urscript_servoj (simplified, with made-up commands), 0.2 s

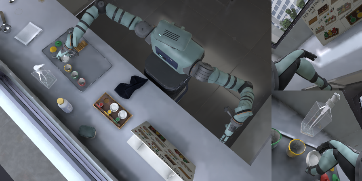R joints 77 98 -73 90 89 -61 70, 562 -538 66, 1 0 -100, 86 -51 1, 51, tips 13 8 104, 17 71 105, 3 72 105. L joints -35 57 80 124 117 -109 48, 253 562 146, 0 0 -100, -94 -34 0, 81, tips 13 10 103, 18 -89 104, 3 -89 105. Torso joints 170. Base. Camera 781 306 1479, -26 -22 -94, -68 73 2
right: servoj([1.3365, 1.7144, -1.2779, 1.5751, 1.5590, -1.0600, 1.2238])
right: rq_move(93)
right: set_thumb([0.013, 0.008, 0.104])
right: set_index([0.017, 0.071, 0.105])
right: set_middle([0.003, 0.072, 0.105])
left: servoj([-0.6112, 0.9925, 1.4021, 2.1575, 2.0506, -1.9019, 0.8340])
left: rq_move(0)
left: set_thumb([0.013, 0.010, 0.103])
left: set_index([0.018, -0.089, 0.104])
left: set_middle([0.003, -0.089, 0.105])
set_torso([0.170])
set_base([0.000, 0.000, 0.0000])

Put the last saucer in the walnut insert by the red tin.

right: servoj([1.3948, 1.7003, -1.2492, 1.6904, 1.5490, -1.2218, 1.4097])
right: rq_move(139)
right: set_thumb([0.013, 0.018, 0.104])
right: set_index([0.018, 0.066, 0.105])
right: set_middle([0.003, 0.067, 0.105])
left: servoj([-0.6107, 0.9931, 1.4012, 2.1570, 2.0502, -1.9016, 0.8341])
set_base([0.000, 0.000, -0.0001])
